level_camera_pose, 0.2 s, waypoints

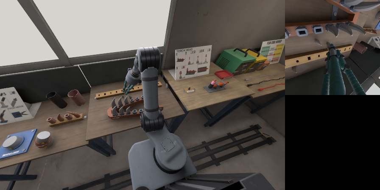R -142 597 551, -44 90 1, -39 -18 -90, 23. Base. Camera 729, 0 76 65, 100 0 0
R465649388456590501461482410023 B500500500

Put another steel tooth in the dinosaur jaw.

R473649381456590498468482407000
